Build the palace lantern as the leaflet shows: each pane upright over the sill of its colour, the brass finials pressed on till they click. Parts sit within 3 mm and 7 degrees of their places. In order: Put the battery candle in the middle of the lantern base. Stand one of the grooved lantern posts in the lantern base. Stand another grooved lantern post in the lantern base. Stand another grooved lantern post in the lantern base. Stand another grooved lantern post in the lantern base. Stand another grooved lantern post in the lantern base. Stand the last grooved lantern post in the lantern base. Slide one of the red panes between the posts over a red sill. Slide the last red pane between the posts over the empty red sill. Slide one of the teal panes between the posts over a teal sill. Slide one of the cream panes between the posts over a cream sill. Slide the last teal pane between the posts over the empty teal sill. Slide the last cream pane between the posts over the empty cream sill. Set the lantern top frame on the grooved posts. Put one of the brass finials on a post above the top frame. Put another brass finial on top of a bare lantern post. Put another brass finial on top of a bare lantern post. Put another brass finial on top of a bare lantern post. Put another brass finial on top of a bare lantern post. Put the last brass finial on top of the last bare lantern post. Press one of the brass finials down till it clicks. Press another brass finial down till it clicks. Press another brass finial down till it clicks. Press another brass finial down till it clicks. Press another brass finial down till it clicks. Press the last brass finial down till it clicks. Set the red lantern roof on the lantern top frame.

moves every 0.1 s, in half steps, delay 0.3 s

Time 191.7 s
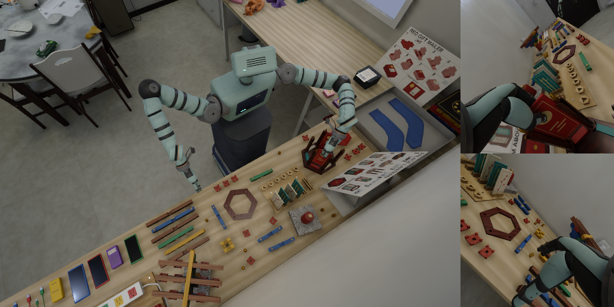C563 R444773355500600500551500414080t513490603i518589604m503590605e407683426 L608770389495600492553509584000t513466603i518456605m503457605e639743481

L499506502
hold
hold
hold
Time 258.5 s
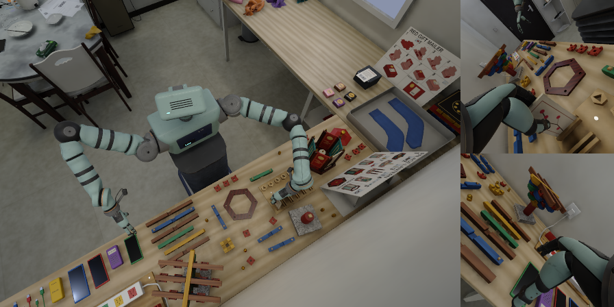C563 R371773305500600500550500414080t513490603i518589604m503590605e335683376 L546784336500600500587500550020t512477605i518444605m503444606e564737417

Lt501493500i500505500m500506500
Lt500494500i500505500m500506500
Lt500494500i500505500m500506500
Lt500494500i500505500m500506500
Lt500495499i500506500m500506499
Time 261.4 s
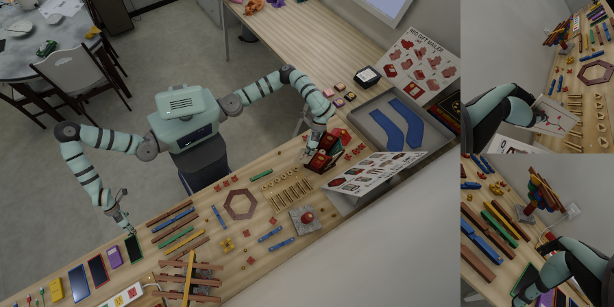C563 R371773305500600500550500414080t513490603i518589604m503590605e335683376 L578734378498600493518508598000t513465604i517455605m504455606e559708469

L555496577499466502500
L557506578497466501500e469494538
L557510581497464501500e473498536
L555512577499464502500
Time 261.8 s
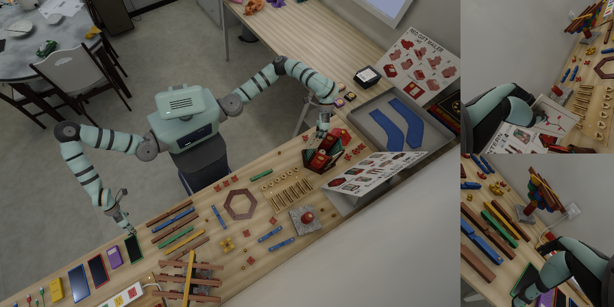C563 R371773305500600500550500414080t513490603i518589604m503590605e335683376 L592726396498599490487510599000t513465604i517455605m504455606e550704482

L550514573499466502500
L537518555499474502500
L523518534498480499500
L511510517
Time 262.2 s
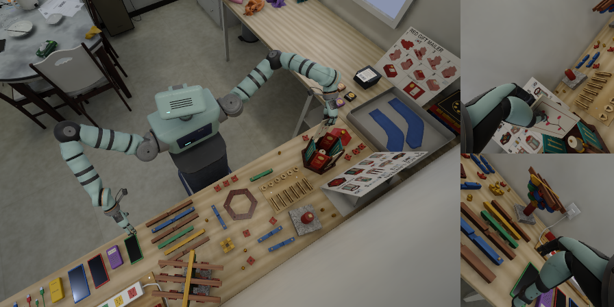C563 R371773305500600500550500414080t513490603i518589604m503590605e335683376 L603729411500599488464511592000t513465604i517455605m504455606e545703487

L502500505500496500500
hold
hold
hold
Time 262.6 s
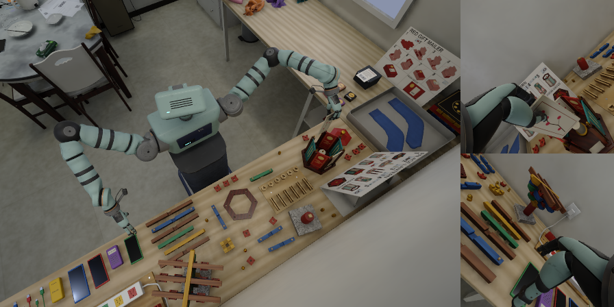C563 R371773305500600500550500414080t513490603i518589604m503590605e335683376 L610733420501599487450512586000t513465604i517455605m504455606e542703490

hold
L496496500
hold
hold
hold
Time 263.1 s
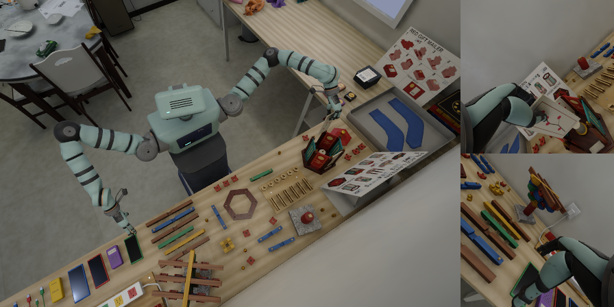C563 R371773305500600500550500414080t513490603i518589604m503590605e335683376 L610733420501599487449512585000t513465604i517455605m504455606e542702490

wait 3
L496498500506504501500
L496502498513508502500
L498512499509506505500
L499520502504502506500
L501520503500502504500
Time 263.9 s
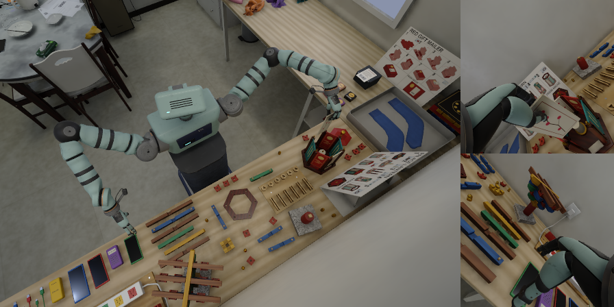C563 R371773305500600500550500414080t513490603i518589604m503590605e335683376 L609733420500599489450510586000t513465604i517455605m504455606e543702490

L501516503
L500512504499500502500
L499508502
hold
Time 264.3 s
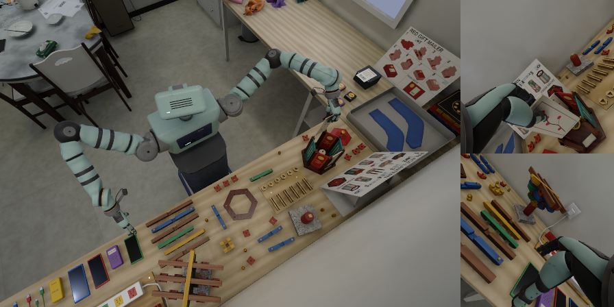C563 R371773305500600500550500414080t513490603i518589604m503590605e335683376 L609737420496600493453505588000t513465604i517455605m504455606e545703488

L497498501
hold
hold
hold
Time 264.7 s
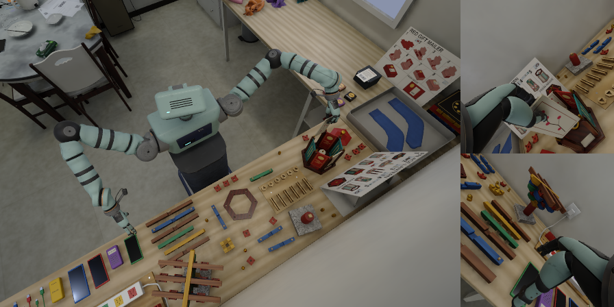C563 R371773305500600500550500414080t513490603i518589604m503590605e335683376 L610740420496600493453504588000t513465604i517455605m504455606e545703488

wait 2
L501498503
Li498527483m501518489
L497498501499500497500
L494500499501500494500
L492500498504500493500
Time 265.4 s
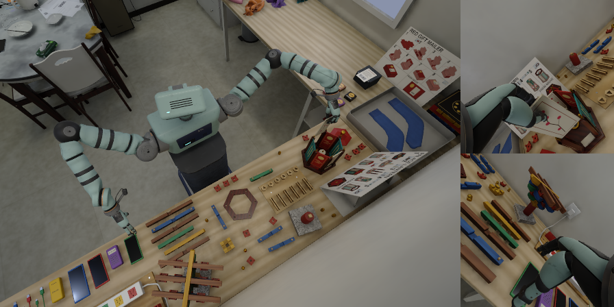C563 R371773305500600500550500414080t513490603i518589604m503590605e335683376 L610740420496600493453504588000t513465604i517455605m504455606e545703488

L492500498503500495500m502516490
hold
L497498501
hold
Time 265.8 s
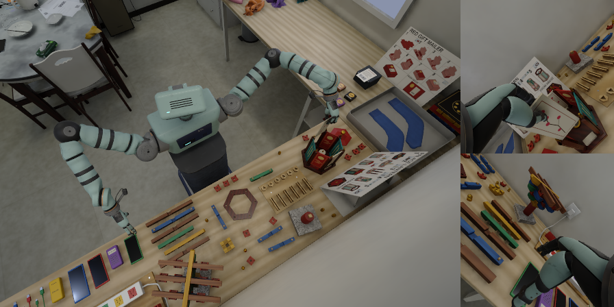C563 R371773305500600500550500414080t513490603i518589604m503590605e335683376 L609741420500600494453505588000t513465604i518455605m503456606e544703489

hold
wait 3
L498494504499504502500
L498494504497508501500t506459470
L497496501498508499500
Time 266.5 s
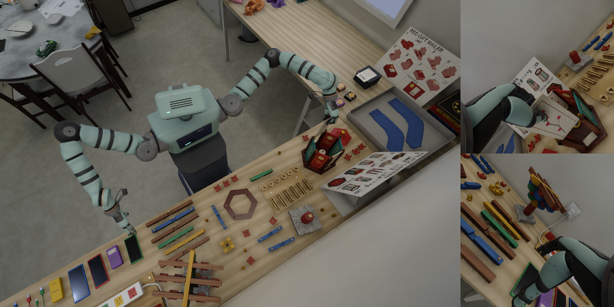C563 R371773305500600500550500414080t513490603i518589604m503590605e335683376 L609741419500600494453505588000t514465604i518455605m503456606e544703489

L497498501
hold
hold
hold
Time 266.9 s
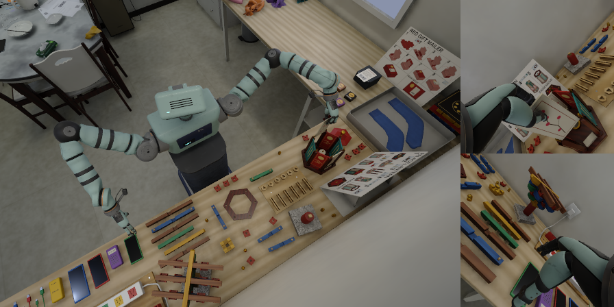C563 R371773305500600500550500414080t513490603i518589604m503590605e335683376 L609741420500600493457506590000t514465604i518455605m503456606e544703489

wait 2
L494508499502502496500
L488520496504502493500
L490532497
L494544499502500496500
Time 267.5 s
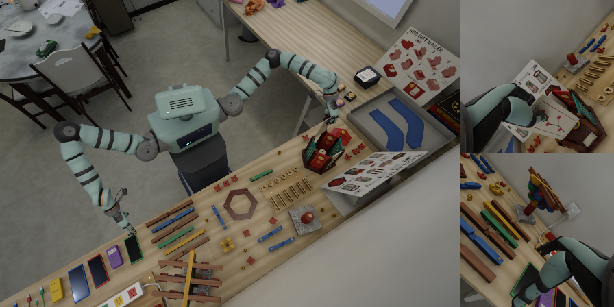C563 R371773305500600500550500414080t513490603i518589604m503590605e335683376 L609741419500600493457506590000t514465604i518455605m503456606e544703489

L497554501
L499560502
L499562502
L497562501t505459470i497528482m502517489
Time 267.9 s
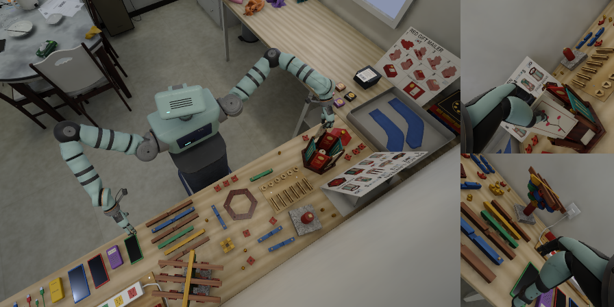C563 R371773305500600500550500414080t513490603i518589604m503590605e335683376 L608750419503600496458505591000t514465604i518455605m503456606e543703490

L497562501
L496558503
L496548503
L499536502
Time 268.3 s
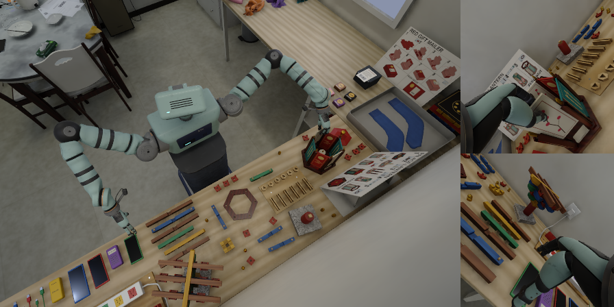C563 R371773305500600500550500414080t513490603i518589604m503590605e335683376 L608765419503600496458505591000t513465604i518455605m503456606e545704489

L499524502
L497514501
L497506501
hold
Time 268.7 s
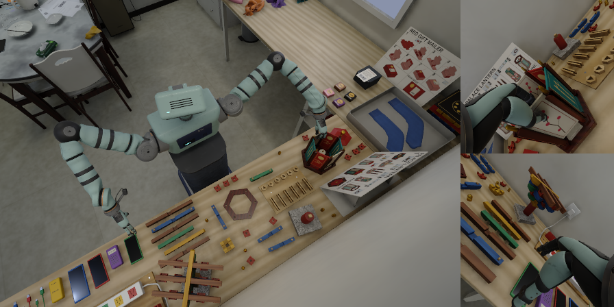C563 R371773305500600500550500414080t513490603i518589604m503590605e335683376 L608776419503600496458505591000t513465604i518455605m503456606e547706487

hold
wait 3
Lt501476489i498515493m501509496
Lt501500500i500501500m500501500
Lt500501500i499499500m500499500
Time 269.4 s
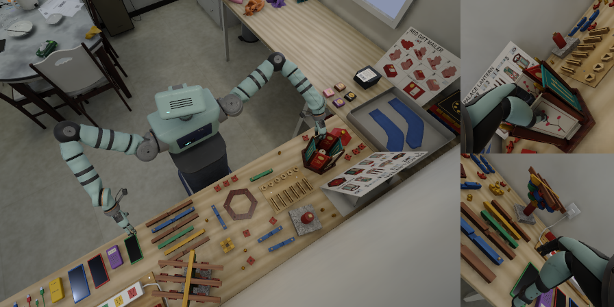C563 R371773305500600500550500414080t513490603i518589604m503590605e335683376 L608777419503600496458505591000t513465604i518455605m503456606e548707487

Lt499501500i498498500m500498500
Lt500501499i499498499m500498499
Lt500501499i500497499m500497499
Lt500506499i500493499m500493499
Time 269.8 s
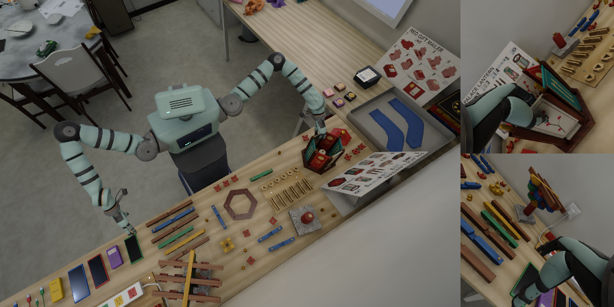C563 R371773305500600500550500414080t513490603i518589604m503590605e335683376 L608777419504600496458505591001t514468605i519454606m502455606e548707487

Li500494501m501494500
Li499497501m501497500
Lt499501500i499501500
Li500502500
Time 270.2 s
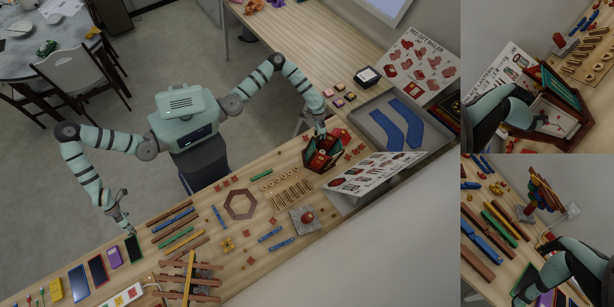C563 R371773305500600500550500414080t513490603i518589604m503590605e335683376 L608778419503600496458505591009t513471604i518449604m502449605e548707487

Li500501500
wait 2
L497474501
L497448501
L499424502
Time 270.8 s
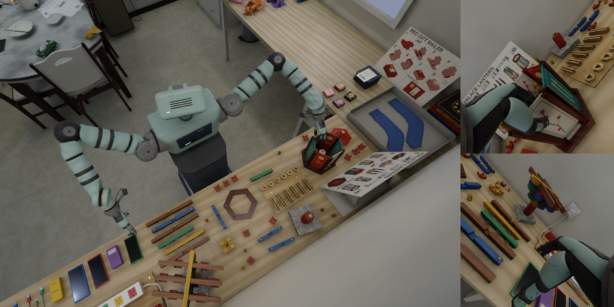C563 R371773305500600500550500414080t513490603i518589604m503590605e335683376 L608778419503600496458505591013t512473604i518448605m503448605e548707487

L499408502
L497418501
L497442501
L499468502
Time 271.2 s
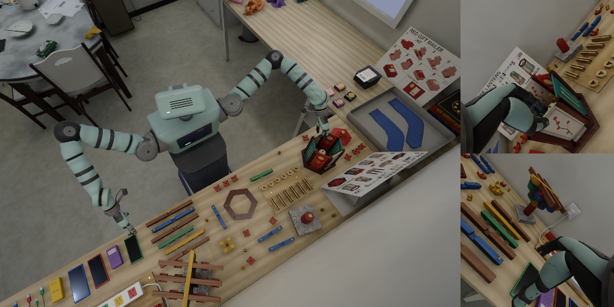C563 R371773305500600500550500414080t513490603i518589604m503590605e335683376 L608765419504600496458505591013t512473604i518448605m503448605e545705488

L500488500
hold
hold
hold
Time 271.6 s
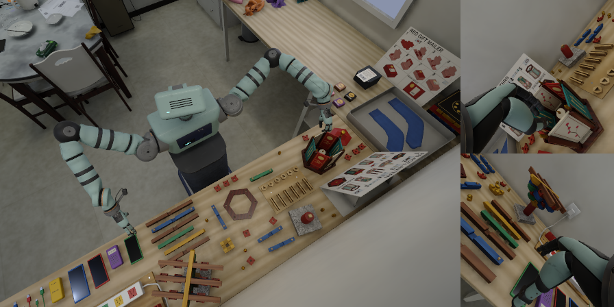C563 R371773305500600500550500414080t513490603i518589604m503590605e335683376 L607755419504600496458505591013t512473604i518448605m503448605e543703489

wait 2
Lt500501501i500498501
Lt500509502i499489502m500506495
Lt500522502i498476501m501515480
Lt500531499i496469498m502516466
Lt500528497i496474496m501508466
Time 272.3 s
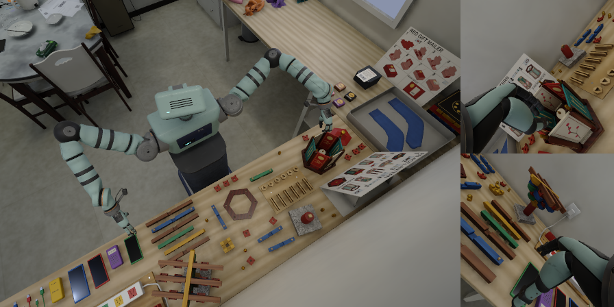C563 R371773305500600500550500414080t513490603i518589604m503590605e335683376 L608755419503600496458505591014t512474605i518446606m503448605e543703489

hold
Lm500499491
Lt501504499m500500497
hold
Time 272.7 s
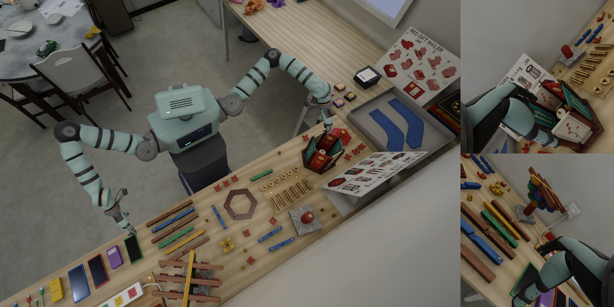C563 R371773305500600500550500414080t513490603i518589604m503590605e335683376 L608755419503600496458505591053t512505604i514414605m505464568e543703489

hold
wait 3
L480496487500508500500t500491501i500510500
L457496469500518500500t500487497i500516492
L438494455500524500500t500485490i500517487
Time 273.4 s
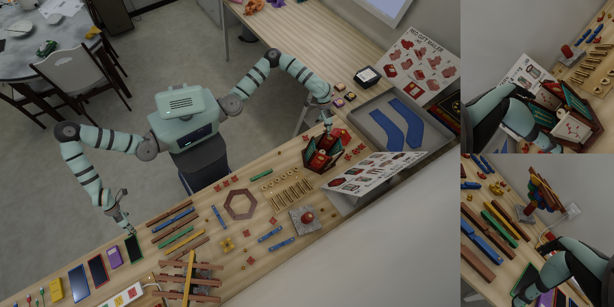C563 R371773305500600500550500414080t513490603i518589604m503590605e335683376 L608755419503600496458505591061t513511603i513411603m505464563e543703489

L424496443502528501500t499487487i500511488
L416502439502532501500t500490490i500503494
L416510439502534501500t500496495i500503499e517512489
L418520440500532500500t500499499i500501500
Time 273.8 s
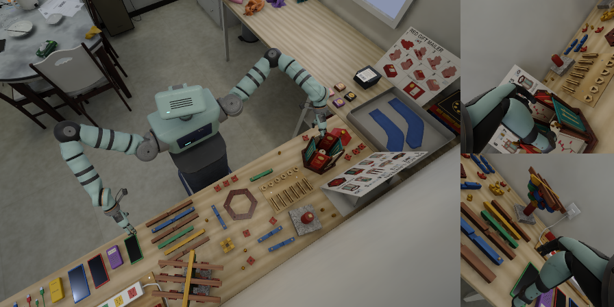C563 R371773305500600500550500414080t513490603i518589604m503590605e335683376 L597755411503600496472505596036t513495598i513430594m505464563e543703489

L422528442500532500500t500499499i500502500
L422534442501532503500
L422536442501532503500
L424538443500532500500
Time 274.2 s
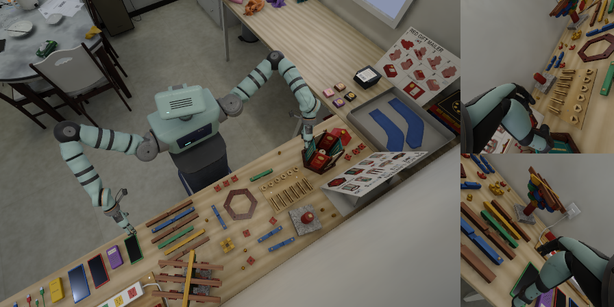C563 R371773305500600500550500414080t513490603i518589604m503590605e335683376 L579758397502600497496504600028t513489591i513433591m505464563e546705487

L425540444500532500500
L425540444500532500500
L424542446500532500500
L424544446502532501500
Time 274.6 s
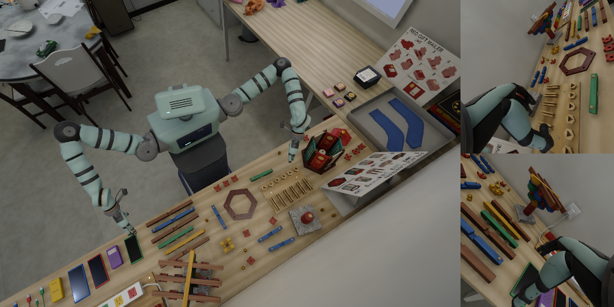C563 R371773305500600500550500414080t513490603i518589604m503590605e335683376 L562767384501600497521502598027t513488590i513434591m505464563e554707478

L426546447502532501500
L428546448500532500500
L428546448500532500500e525540412
L428548448500532500500e515538404
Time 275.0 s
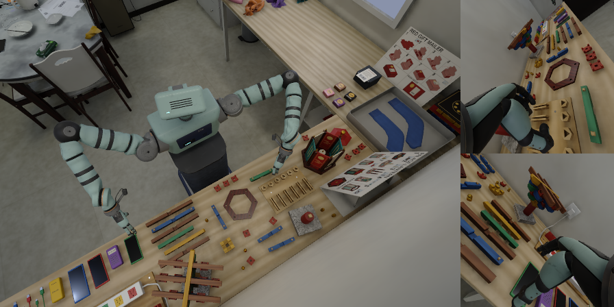C563 R371773305500600500550500414080t513490603i518589604m503590605e335683376 L546778371501600499544501590027t513488590i513434591m505464563e563714464

L429548446500530500500
L430548448500530500500
L432546452500530500500
L444538460500526500500
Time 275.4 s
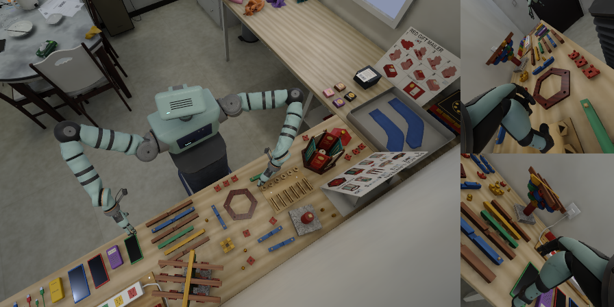C563 R371773305500600500550500414080t513490603i518589604m503590605e335683376 L529789359500600500565500576027t513488590i513434591m505464563e568723444

L460528473500518500500
L478514486
L495500497498502499500
L501496503
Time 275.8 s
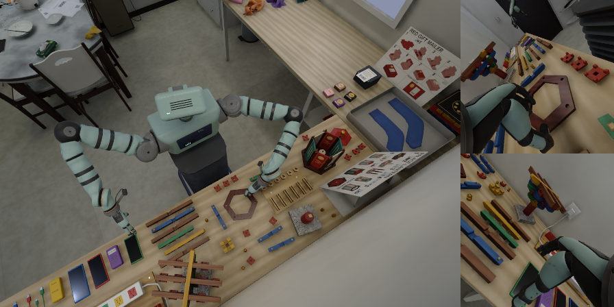C563 R371773305500600500550500414080t513490603i518589604m503590605e335683376 L516799348500600501580499560027t513488590i513434591m505464563e567733425

hold
hold
hold
L501498503
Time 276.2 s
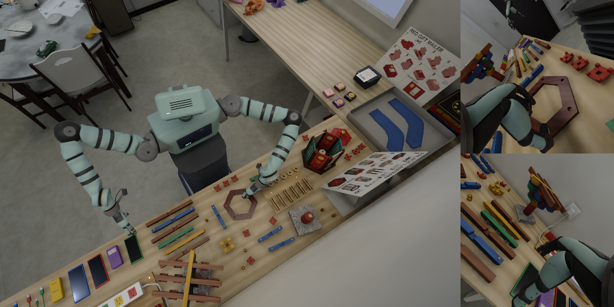C563 R371773305500600500550500414080t513490603i518589604m503590605e335683377 L514801347501600500581499559027t513488590i513434591m505464563e566735421

L503498504
hold
hold
hold
hold
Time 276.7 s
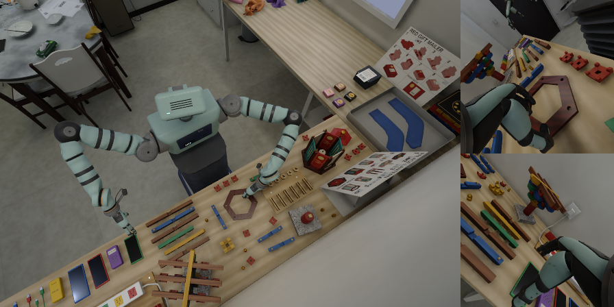C563 R371773305500600500550500414080t513490603i518589604m503590605e335683376 L515801347501600500581499559027t513488590i513434591m505464563e566735421

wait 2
L500518500
L500540500
L499554502
L501560503
L501550503499500502500e493528492
L499532502
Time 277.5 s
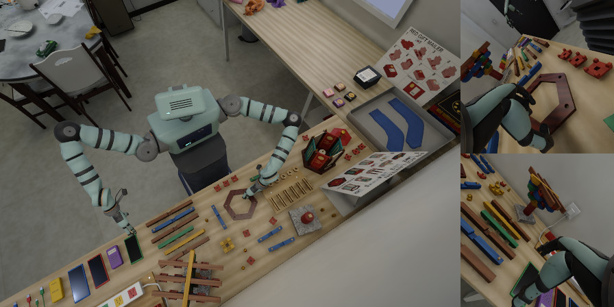C563 R371773305500600500550500414080t513490603i518589604m503590605e335683376 L515805347500600500581499559027t513488590i513434591m505464563e565738421

L499514502
hold
hold
Lt500498500i500503500
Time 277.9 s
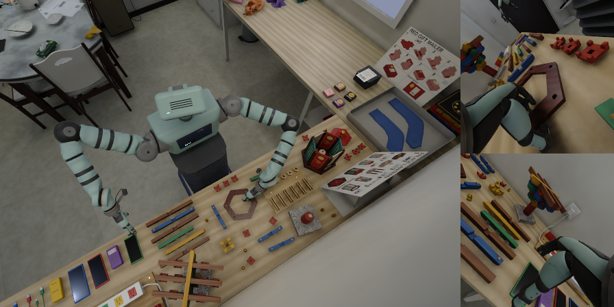C563 R371773305500600500550500414080t513490603i518589604m503590605e335683376 L515817347500600500581500559027t513488590i513434591m505464563e564744419

Lt500496500i500505500
Li501505500
Lt501497500i501505500
Lt501498500i501505500
Lt500498500i500505500
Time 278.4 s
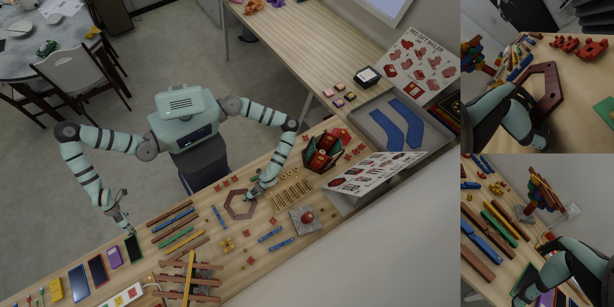C563 R371773305500600500550500414080t513490603i518589604m503590605e335683376 L515817347500600500581500559024t513486590i513436591m505464563e564745419

Lt500498500i500502500
Lt500496500i499499500
Lt501496500i500498500
Lt500495499i501507498m500499498
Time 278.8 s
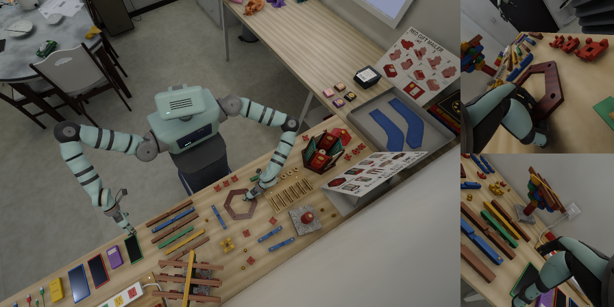C563 R371773305500600500550500414080t513490603i518589604m503590605e335683376 L515817347500600500581500559018t514483590i514442591m505464563e564745419

Lt501489496i503514494m500500497
Lt502484493i504519490
Li503517491m500500497
Lt502482493i504518491
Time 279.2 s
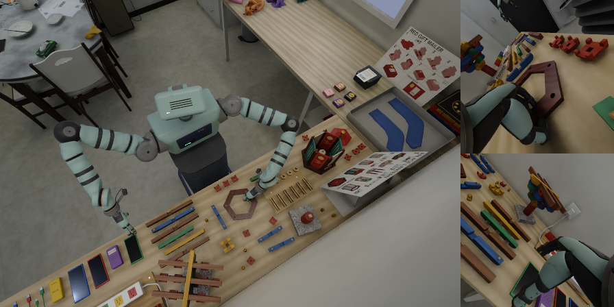C563 R371773305500600500550500414080t513490603i518589604m503590605e335683376 L515817347500600500581500559014t514480590i514443591m505463562e564745419

Lm501500497
hold
Lt502482492m500500497
hold
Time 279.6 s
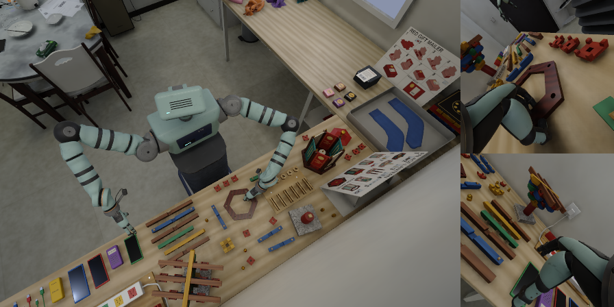C563 R371773305500600500550500414080t513490603i518589604m503590605e335683376 L515817347500600500581500559014t514480591i514443592m505463558e564745419

L501488503
L501474503t501482492m500500498
L499456502
L499444502
L499446502m500499499
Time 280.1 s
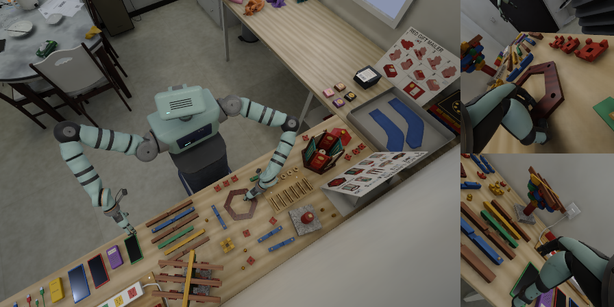C563 R371773305500600500550500414080t513490603i518589604m503590605e335683376 L515816347500600500581500559014t515480591i514443592m505463555e564744419

L499458502
L499476502
L501490503
hold
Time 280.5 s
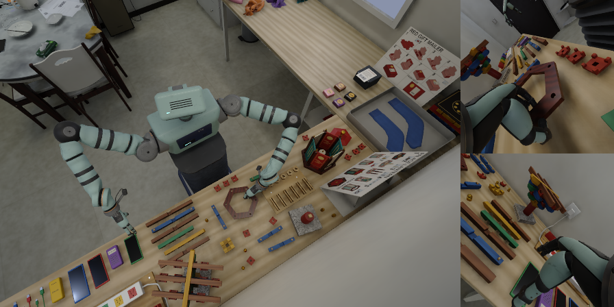C563 R371773305500600500550500414080t513490603i518589604m503590605e335683376 L515806347500600500581500559014t514480591i514443592m505463553e565738421

hold
hold
hold
hold
L513482514500492500500
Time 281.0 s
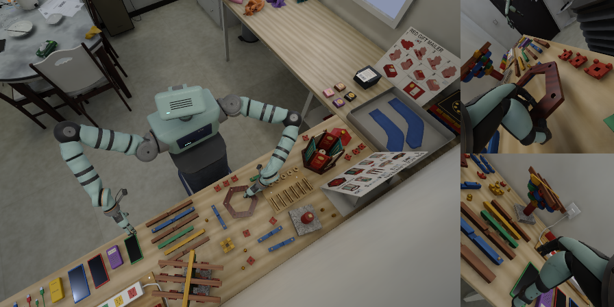C563 R371773305500600500550500414080t513490603i518589604m503590605e335683376 L515803347500600500581500559014t514480591i515443592m505463553e565737421

L531464527500484500500
L547448540499478502500
L559438548499472502500
L562434550500470500500
L562434550500470500500
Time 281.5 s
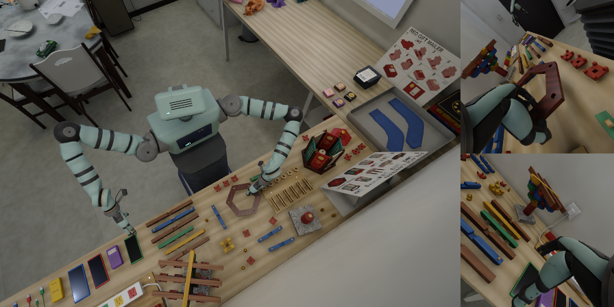C563 R371773305500600500550500414080t513490603i518589604m503590605e335683376 L520798351500600500576500565014t514479591i515443592m505463553e567734426

L562436550499470502500
L565436549500470500500
L566436552500470500500
L564436551500468500500
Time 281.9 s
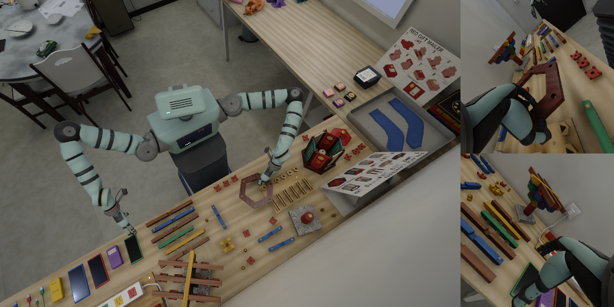C563 R371773305500600500550500414080t513490603i518589604m503590605e335683376 L534784362500600499559501581014t514479591i515443592m505463553e568723445

L564436551500468500500
L566438552500470500500
L566440552499470502500
L566442552500470500500
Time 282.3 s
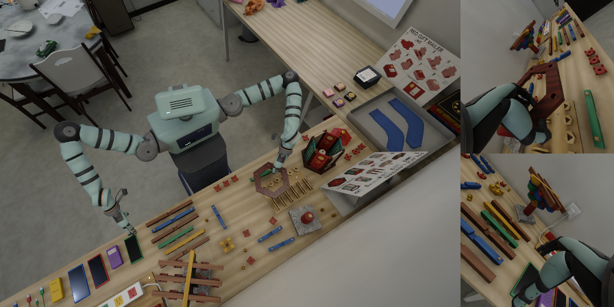C563 R371773305500600500550500414080t513490603i518589604m503590605e335683376 L550769374500600499535501594014t514479591i515443592m505463553e561711467

L568446555500470500500
L572452557500468500500e469492543
L576470559498468499500e473498536
L577490560498470499500
